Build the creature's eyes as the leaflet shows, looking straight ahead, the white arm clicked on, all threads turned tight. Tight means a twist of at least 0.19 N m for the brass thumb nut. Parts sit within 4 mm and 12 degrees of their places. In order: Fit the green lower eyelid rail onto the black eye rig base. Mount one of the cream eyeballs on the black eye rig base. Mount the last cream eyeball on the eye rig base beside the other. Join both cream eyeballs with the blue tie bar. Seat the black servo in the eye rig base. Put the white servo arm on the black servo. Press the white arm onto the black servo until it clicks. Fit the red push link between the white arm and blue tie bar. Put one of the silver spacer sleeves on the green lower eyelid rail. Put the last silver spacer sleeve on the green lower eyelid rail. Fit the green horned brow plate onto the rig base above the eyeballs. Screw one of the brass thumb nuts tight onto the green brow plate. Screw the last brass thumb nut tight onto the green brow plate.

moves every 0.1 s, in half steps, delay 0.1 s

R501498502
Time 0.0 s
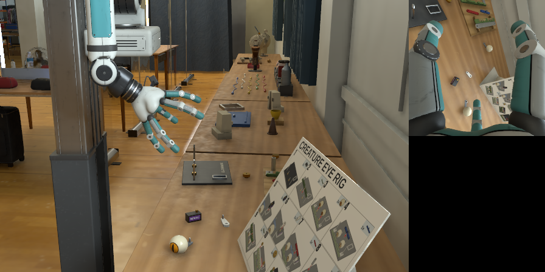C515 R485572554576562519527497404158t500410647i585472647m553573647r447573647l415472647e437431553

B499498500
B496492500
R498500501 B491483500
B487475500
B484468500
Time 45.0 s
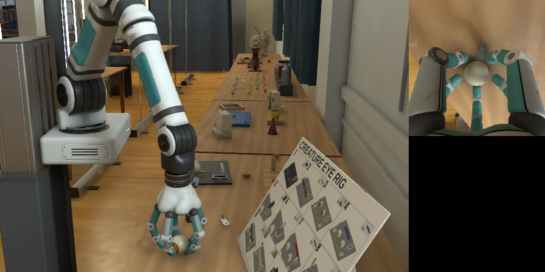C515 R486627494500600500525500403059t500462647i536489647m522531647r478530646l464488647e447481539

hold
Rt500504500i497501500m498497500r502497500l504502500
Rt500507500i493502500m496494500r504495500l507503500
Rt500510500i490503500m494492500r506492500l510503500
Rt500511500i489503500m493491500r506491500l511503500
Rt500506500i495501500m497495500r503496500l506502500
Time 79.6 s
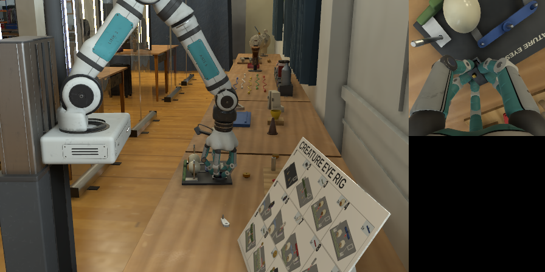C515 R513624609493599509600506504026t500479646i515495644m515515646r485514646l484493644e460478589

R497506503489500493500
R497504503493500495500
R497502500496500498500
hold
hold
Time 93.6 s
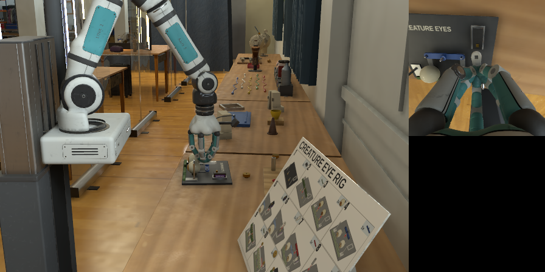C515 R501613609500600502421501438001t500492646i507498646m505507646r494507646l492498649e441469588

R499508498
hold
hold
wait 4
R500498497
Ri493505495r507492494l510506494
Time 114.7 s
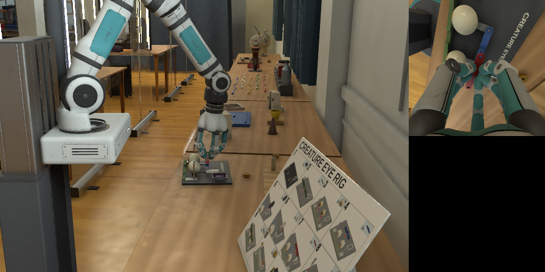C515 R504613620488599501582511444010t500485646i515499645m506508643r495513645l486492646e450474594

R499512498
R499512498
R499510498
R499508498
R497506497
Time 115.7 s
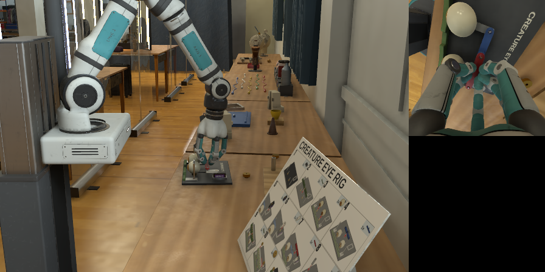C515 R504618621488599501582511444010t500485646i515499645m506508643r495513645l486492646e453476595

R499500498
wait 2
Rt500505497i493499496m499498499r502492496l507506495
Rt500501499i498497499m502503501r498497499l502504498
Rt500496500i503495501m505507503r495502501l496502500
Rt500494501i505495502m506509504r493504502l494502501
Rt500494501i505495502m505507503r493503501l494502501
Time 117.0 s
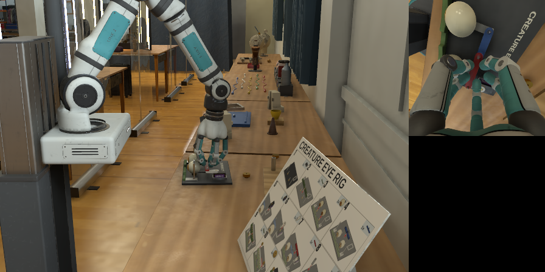C515 R504619621488599502582510444027t500478646i520493647m512517647r487518647l480494647e454476595

R499496498r501499500
R500484497
R503468497500500497500t500498501i502499500m502502500r499501500l498499500
R512458498502504490500r499502500
R518454500504510483500i502499500l498499500
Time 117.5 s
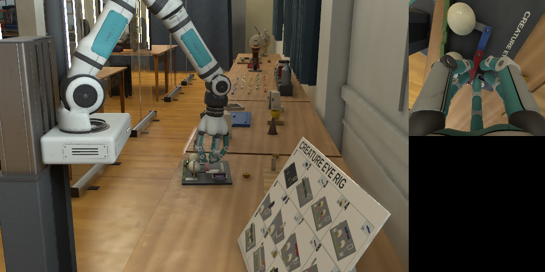C515 R505614621490600502582509444028t500478647i521494647m513518647r487518647l479493647e451475594

R525460502508516478500t500499500r499501500
R531470503508518472500
R535474505508520470500
R538474505511522470500
R549474506514528473500
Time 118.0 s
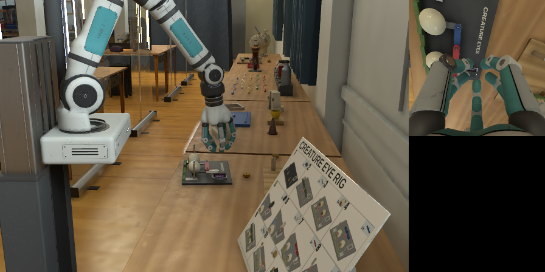C515 R515605622515598509572495431031t500476647i522493647m514519647r486519647l478493647e441470590

R565478509515536477500
R587486514515544487500
R602494516516550497500
R611498517517554502500
R605500517517552504500
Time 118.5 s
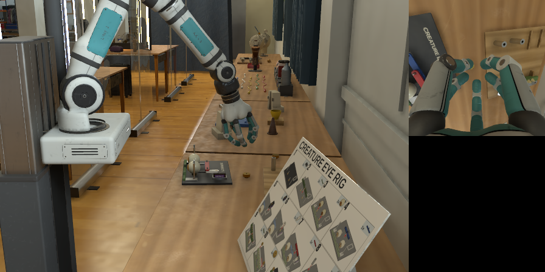C515 R538602626532594512539499408031t500476647i522493647m514519647r486519647l478493647e447472592

R584512513514538504500
R560526510508526501500
R534530506504514499500
R515524503
R504510499
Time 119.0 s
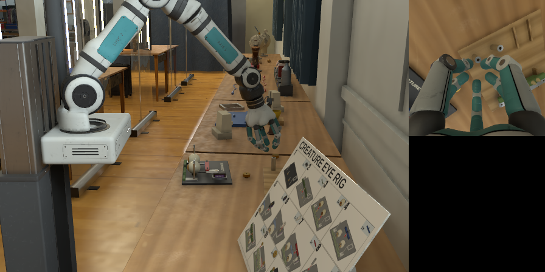C515 R556608630532594511512508401031t500476647i522493647m514519647r486519647l478493647e462482596

R499502498
hold
hold
R502502499498500504500
R504508499498500510500
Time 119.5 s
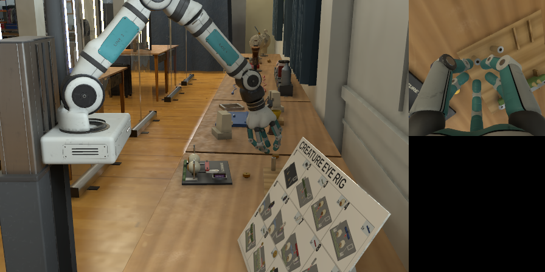C515 R557609630532594511512508401031t500476647i522493647m514519647r486519647l478493647e464483597

R507512502494500515500
R508516501493498519500
R511520504492498522500
R513522503492500525500
R511520504491500523500
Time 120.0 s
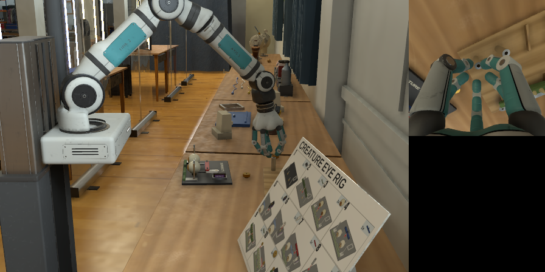C515 R559614631515599505512504401031t500476647i522493647m514519647r486519647l478493647e471490599

R510520502493498519500
R507522502496498514500
R504524499498500510500
R502520499499500506500
R499512498
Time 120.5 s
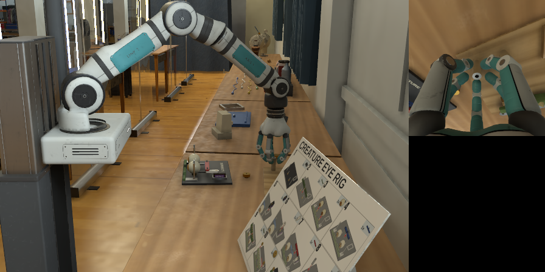C515 R561621631500600500512500401031t500476647i522493647m514519647r486519647l478493647e480501602

hold
hold
hold
Rt500502500i498500500m499499500r501499500l502500500
Rt500506500i495501500m497496500r503496500l505502500
Rt500509500i492503500m495493500r505493500l508503500
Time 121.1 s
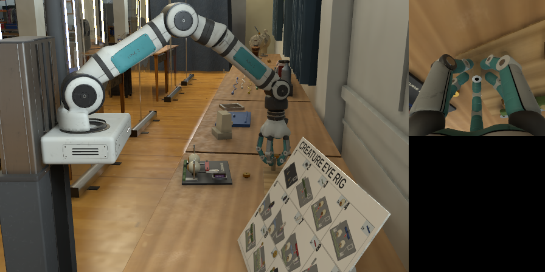C515 R561622631500600500513501401030t500477647i522493647m514519647r486519647l478493647e481502603

Rt500505500i495502500m494492500r506492500l505502500
Rt500506500i495502500m496495500r504495500l505502500
Rt500501499i498500499m499499499r501499499l502500499
Rt500505497i493502496m496495496r504495496l507502496
Rt500509495i487504493m492489492r508489492l513504493
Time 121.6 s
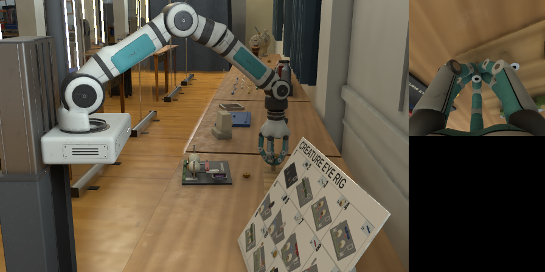C515 R561622631500600500513501401014t500485647i514495646m509512647r491512647l485495647e481502603

Rt500513493i483506490m489485489r511485489l517506490
R499494498i485505491r510487490
R499486498m490487490
R497474497500500497500t500507496i490502494m493492494r506491494l510504494
R495464497501500494500
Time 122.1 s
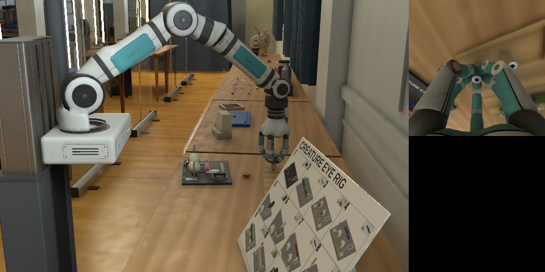C515 R561620631500600500513500401010t500487646i512497645m508510646r492510645l487496646e481502602

R492462496502500490500
R491468495506500485500
R491474495506500485500
R492478496504500486500
R493484498504500489500
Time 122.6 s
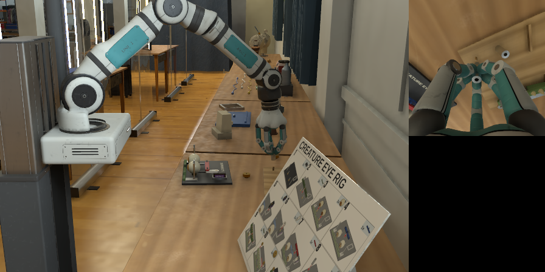C515 R560612631511599504513502401010t500487646i512496645m508510646r492510646l487496646e474493600

R493488498504500492500
hold
R497496497
hold
hold
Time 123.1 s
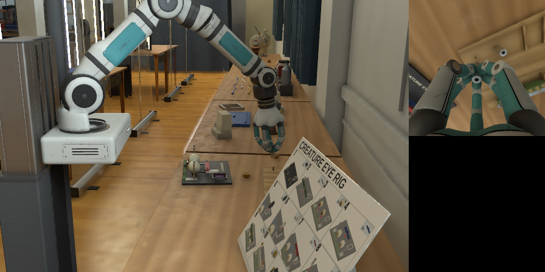C515 R559610631516599506513504401010t500487646i512496645m508510646r492510646l487496646e471489599

R486490493503504497500
R471480487503508495500
R453470482505512491500
R440464477508518488500i489503494m492492494r507492494
R422458469511524488500
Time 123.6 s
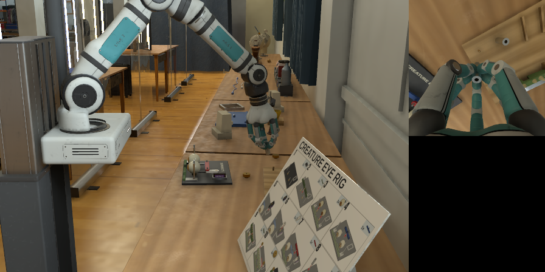C515 R552605628522597508506506400010t500487646i512496645m508510646r492510646l487496646e464483597

R407456463512528490500
R397462461514530491500
R393474459512530495500t500508496i488503493m491491493r507491494l512505493
R393488459510530502500i489503494m492492494l511504494
R395496458509532511500t500509495i487503492m491491492r508490493l512505492
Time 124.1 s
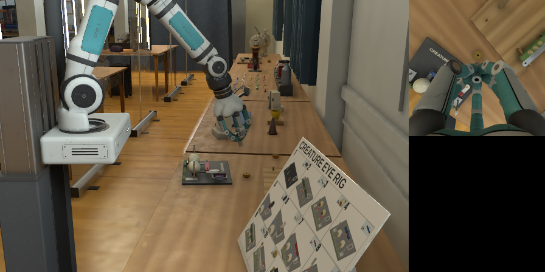C515 R526596618532594511480518404010t500487646i512496645m508511646r492511646l487496646e438468587

R399498459504530520500t500510494i486504491m490489491r509489491l514505491
R404498463499528527500t500511494i484504490m489487490r510487490l516506490
R419498468497524531500
R436500473494520531500
R451504478495516528500
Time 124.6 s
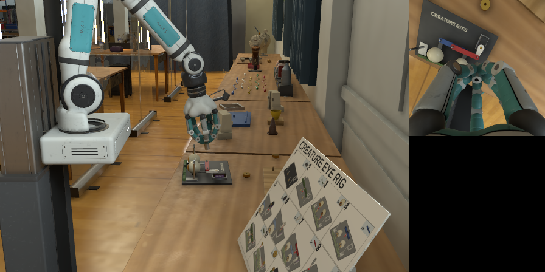C515 R500596608515599506452513413010t500487646i512497645m508511646r492511646l487496646e421464581

R462510485495514522500
R475518489496508514500t500509495i487503492m491490493r508490493l513505492
R486522493496504508500t500507496i489502494m492492494r507492495l511504494
R495514497
Rr507491494
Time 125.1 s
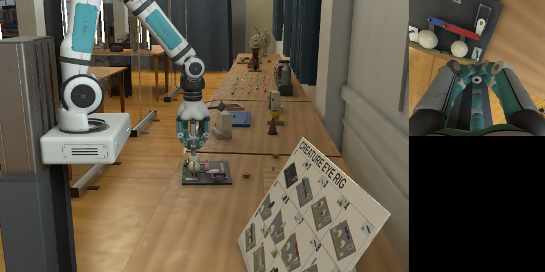C515 R492601605500600501443501418010t500487646i512497645m508511646r492511646l487496646e424465582

hold
hold
R500506497501498502500
R502512499
R502512499
R500510497
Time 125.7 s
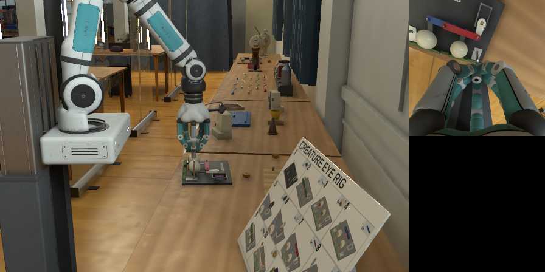C515 R492602605500600502443501418010t500487646i512497645m508511646r492511646l487496646e426465583

R497508497
R499506498i489503494m492492494l511505493
R499506498
R499508498
R499508498
